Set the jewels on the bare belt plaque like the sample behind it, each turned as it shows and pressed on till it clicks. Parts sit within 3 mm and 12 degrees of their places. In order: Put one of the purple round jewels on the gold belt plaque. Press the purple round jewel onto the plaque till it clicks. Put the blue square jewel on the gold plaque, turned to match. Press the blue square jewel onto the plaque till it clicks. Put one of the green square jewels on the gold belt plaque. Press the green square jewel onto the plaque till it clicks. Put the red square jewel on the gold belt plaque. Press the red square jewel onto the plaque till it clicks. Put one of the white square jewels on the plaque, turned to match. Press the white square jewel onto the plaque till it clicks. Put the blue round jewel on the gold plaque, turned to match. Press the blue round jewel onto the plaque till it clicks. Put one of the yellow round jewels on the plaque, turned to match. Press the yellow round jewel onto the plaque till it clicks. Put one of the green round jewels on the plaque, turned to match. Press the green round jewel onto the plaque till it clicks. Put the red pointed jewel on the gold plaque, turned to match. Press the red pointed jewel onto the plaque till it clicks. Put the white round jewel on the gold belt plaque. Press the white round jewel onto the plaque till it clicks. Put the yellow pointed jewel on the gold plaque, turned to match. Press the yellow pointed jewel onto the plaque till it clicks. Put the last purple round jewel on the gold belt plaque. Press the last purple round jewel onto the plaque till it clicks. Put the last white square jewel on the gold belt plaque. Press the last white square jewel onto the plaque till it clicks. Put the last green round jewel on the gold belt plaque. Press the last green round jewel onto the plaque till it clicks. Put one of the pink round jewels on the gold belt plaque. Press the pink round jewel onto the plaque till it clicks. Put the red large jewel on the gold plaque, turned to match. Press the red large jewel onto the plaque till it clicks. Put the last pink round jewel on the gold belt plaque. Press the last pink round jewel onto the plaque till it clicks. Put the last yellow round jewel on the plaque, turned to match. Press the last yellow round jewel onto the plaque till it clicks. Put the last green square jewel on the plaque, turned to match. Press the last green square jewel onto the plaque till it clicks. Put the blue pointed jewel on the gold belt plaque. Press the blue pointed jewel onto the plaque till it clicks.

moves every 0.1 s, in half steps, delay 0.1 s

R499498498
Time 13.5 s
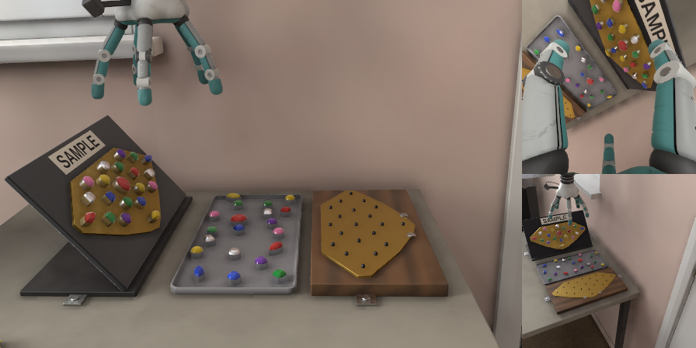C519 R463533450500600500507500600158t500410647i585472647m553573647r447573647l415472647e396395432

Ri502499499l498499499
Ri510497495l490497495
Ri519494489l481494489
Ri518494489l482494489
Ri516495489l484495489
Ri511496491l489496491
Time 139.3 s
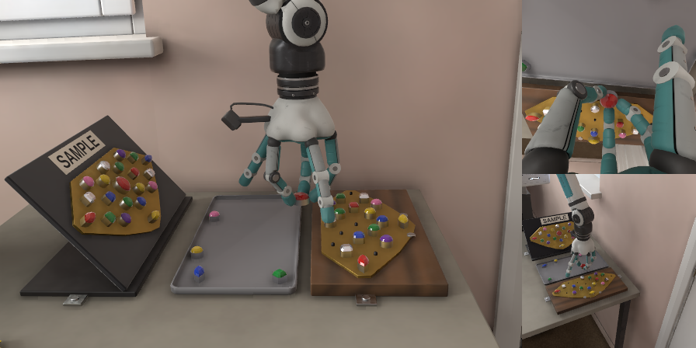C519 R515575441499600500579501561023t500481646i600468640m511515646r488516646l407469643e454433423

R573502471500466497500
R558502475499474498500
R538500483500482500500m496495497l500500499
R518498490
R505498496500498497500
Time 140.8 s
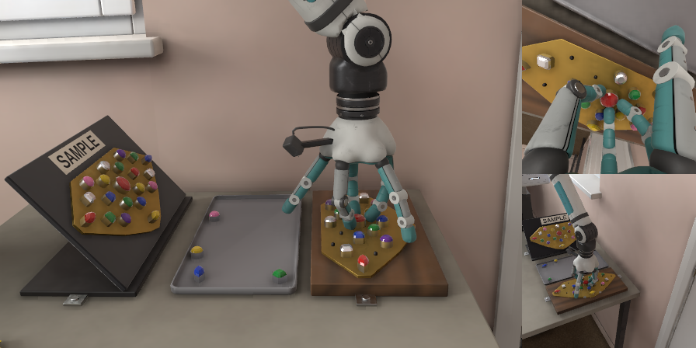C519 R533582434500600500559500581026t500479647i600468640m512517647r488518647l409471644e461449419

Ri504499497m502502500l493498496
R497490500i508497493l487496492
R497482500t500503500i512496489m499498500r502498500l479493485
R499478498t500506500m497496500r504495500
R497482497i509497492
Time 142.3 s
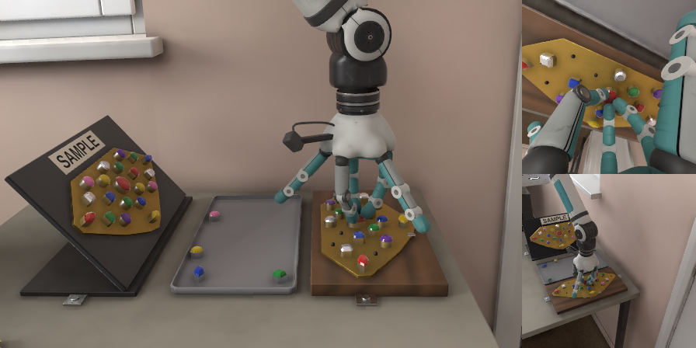C519 R533580435500600500559500581012t500486647i611464631m508511646r492511647l389464631e461448419

R496528495m500502502r500500499l497499497
Rt500502499
Rm500503502
R495524494t500500499m502505503r498502500
R495502494t500498499m503508503r497503500
R492480497m503508504
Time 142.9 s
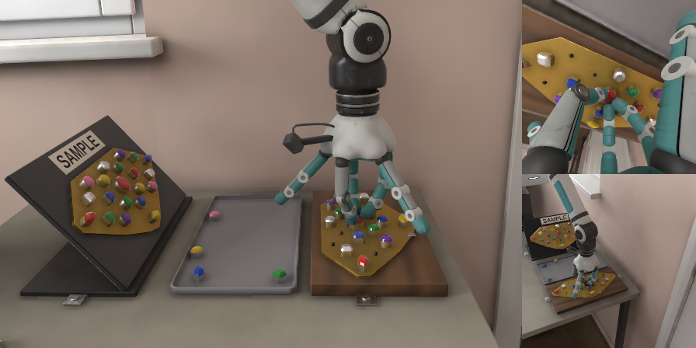C519 R534581435500600500559499581012t500484647i611464631m508510645r492512646l388464630e461449419

R483470505500508500500t500497500m503505502
R465470512500516500500t500501501i502499498m499497500r501499501l499499499
R445484519500524500500t500504501m496493499r503497501
R433494524500530500500
R427498529500534500500t500505500m496494499r504495500l499500499
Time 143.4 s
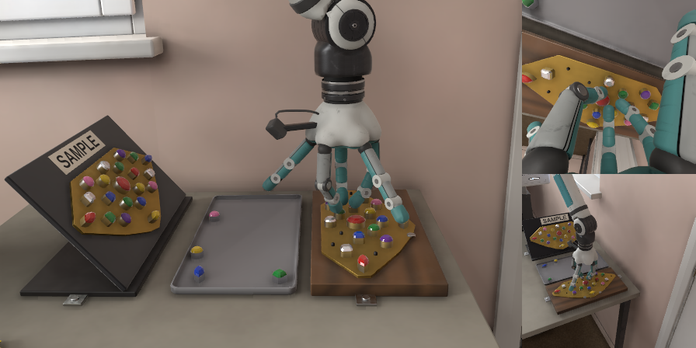C519 R527576437500600500568500574017t500484647i612464630m510514648r490513647l388463630e458440420

R427498529500534500500t500503498m498497498r502497498
R426498528500534500500t500505497i497501502m497496497r503496497l502501502
R426498528500534500500t500501500i500500499m499499499r501499499l499500499
R426498528500534500500t500502500i500501500m498498499r503498499l499500499
R426498528501534502500t500502500i499500500m497498499r503497499l502501501
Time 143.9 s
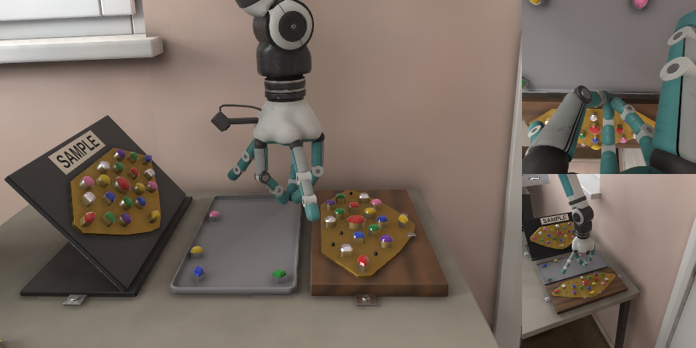C519 R507576445500600500587500548005t500490645i609464632m507508646r493508646l389464631e451430427

R426498528501534502500t500502499i498501502l503501503
R426500528500534500500i498500502m497498499l503501503
R427506527500534500500t500498501i507498494m499501500r501501500l494498495
R430514527501534502500t500501500i505498495m498499499r503499499l496498496
R445516522501526502500t500502499i501500499l499499499
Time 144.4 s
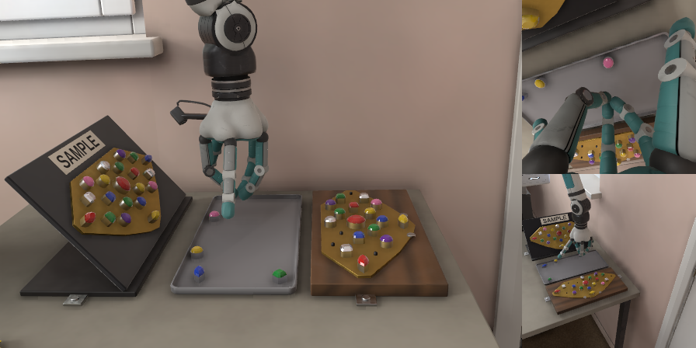C519 R487577453500600500598500518002t500491645i607465634m506506646r493506646l393465635e445424433

R461514516500518500500i497501503l502501502
R478508506500510500500t500498502i503499498m499502501r501502501l496499496
Ri507498494l496499496
Ri504499496
Ri503499497l496499496
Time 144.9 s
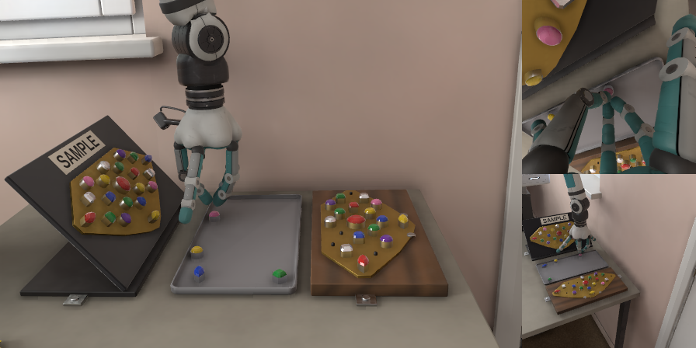C519 R479580457500600500600500503004t500491646i609465632m507507647r493508647l392465633e443424438

R499500498i502499498l496499496
R497510497
R497520497
R497522497
R499516498l496499497
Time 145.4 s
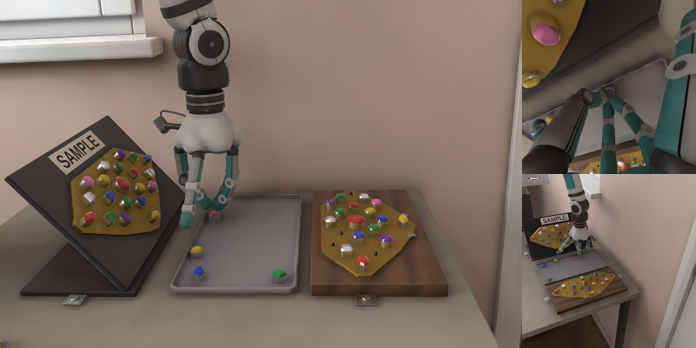C519 R479583457500600500600500503005t500490647i613463629m507508647r493508647l392465634e444426438

R504508502
R508502503l496499496
R514502504l497499497
R518502503
R518502503r501500499
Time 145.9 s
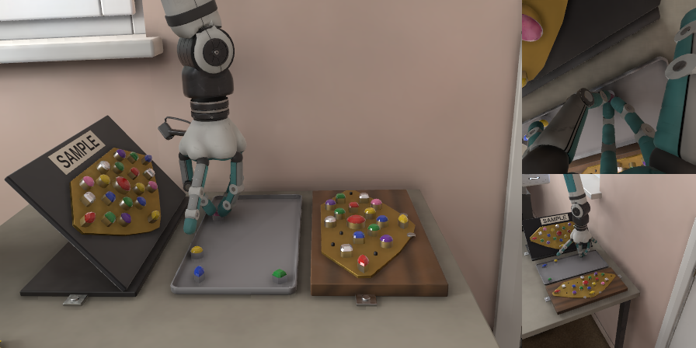C519 R481585458500600500600500503005t500490647i613463629m507508647r493508647l388464630e445428438

R513498502t500499499m499501499r501501499
R504482502t500494499m501505499r498504499
R497466500t500490499m504508499r496506499
R496470498t500491500m505507500r496507500
Rt500495501m504505501
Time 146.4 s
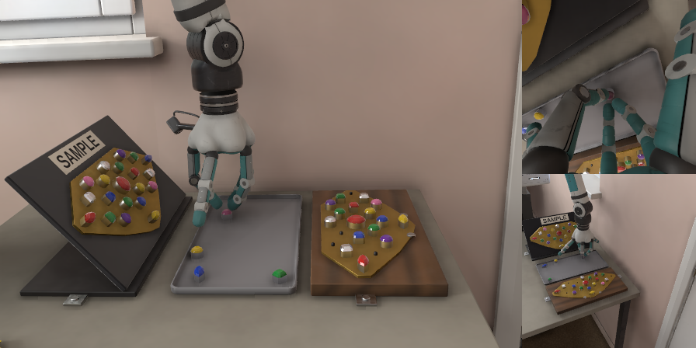C519 R483581459500600500600500503013t500485646i613463629m508511646r491511646l387464629e445427438

hold
R499498498
R499500498
R499512498
R499526498
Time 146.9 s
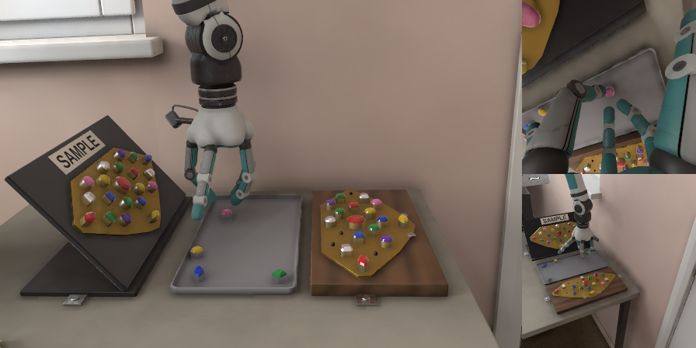C519 R483580458500600500600500503024t500480647i613463629m512516646r489516646l387464629e444426437

R500528500
R499522498t500502500m499499500r501499500
R499512498t500505500m497496500r503496500
R499504498t500505500
R499500498502500499500t500506500m497496500r503496500
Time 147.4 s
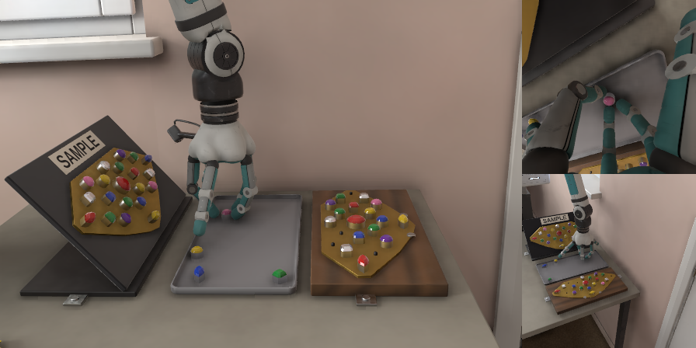C519 R483587458500600500600501503021t500482647i613463629m511515647r489515647l387464629e447431439

Rt500505500m497496500r503496500
Rt500501500m499499500r500499500
Rt500504497i499500501m498497497r502496497l501500501
R499496498t500507495i496501504m496495496r504494496l506501505
R500480497t500508495i494502506m496494496r504494496
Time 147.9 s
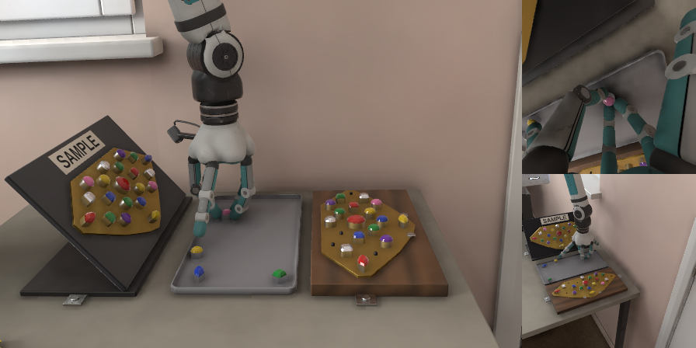C519 R484587459500600500600500503014t500485647i613463629m509512647r491512647l387464629e447431438

R503458492i493502506l506502505
R519446476500498500500i492503506l506502505
R538444459i494502505l506502505
R555464441500498500500l506502504
R565486432500496500500l506502504
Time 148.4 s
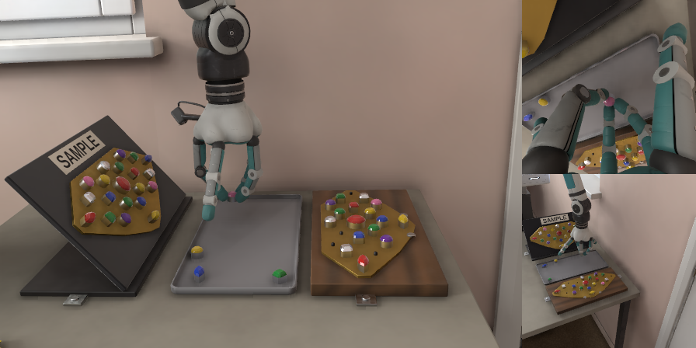C519 R488577454500600500600500504013t500486646i600467640m509512646r492512647l396466637e445424433

R567498428i500500499l505502504
R567498428499498498500l506502504
R567498428499496498500r504495496l504501502
R567498428500496500500l500500499
R567500428500496500500m495495497l501500500
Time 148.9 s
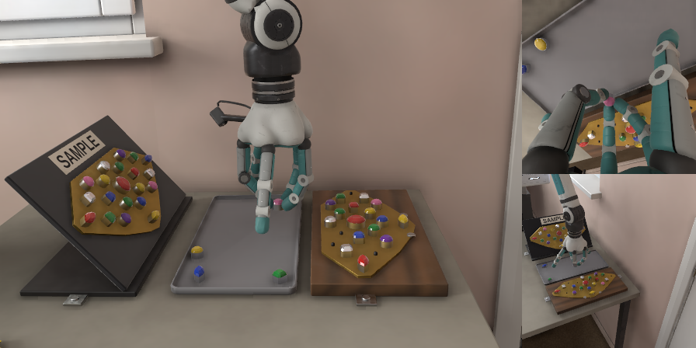C519 R506575435500600500600500507013t500486646i596469643m509512646r492512646l405469643e452427420

R564502430i504499497l503501502
R552502444499498498500l505502503
R535500461499498498500
R515500481l501500500
Rl501500500
